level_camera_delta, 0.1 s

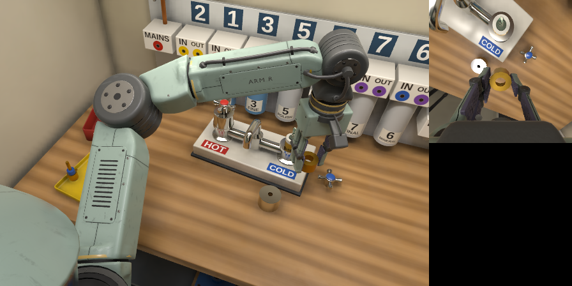R 204 545 481, 0 100 1, 99 0 14, 39. Camera 689, 1 72 69, 100 -1 0

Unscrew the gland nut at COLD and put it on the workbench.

R504545471499532500462
